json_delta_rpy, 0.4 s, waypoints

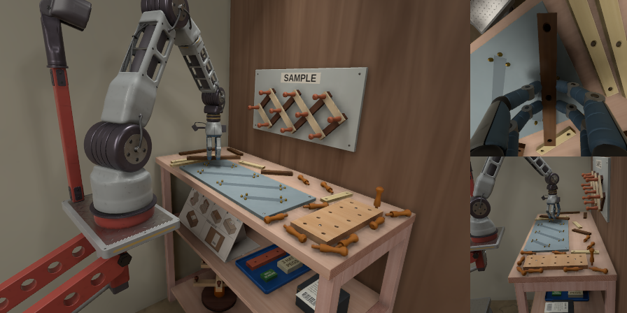R 747 142 53, -3 -3 -100, 60 80 -4, 19, tips 18 -17 146, 18 18 146, -18 18 146, -18 -17 146. Base. Camera 18 -700 371, 69 67 -28, 70 -71 2

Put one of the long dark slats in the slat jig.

{"arm": {"position": {"x": -29.2, "y": -97.3, "z": 1.4}, "rotation": {"roll": -0.3, "pitch": 0.5, "yaw": -13.5}, "grip": 0.03, "thumb": {"thumb_x": 0.0, "thumb_y": 11.9, "thumb_z": -4.9}, "index": {"index_x": 0.0, "index_y": -17.9, "index_z": -6.9}, "middle": {"middle_x": 0.0, "middle_y": -16.8, "middle_z": -6.7}, "ring": {"ring_x": 0.0, "ring_y": 18.0, "ring_z": -7.0}}, "base": {"forward": -0.3, "left": 0.0, "turn_left": 0.0}}
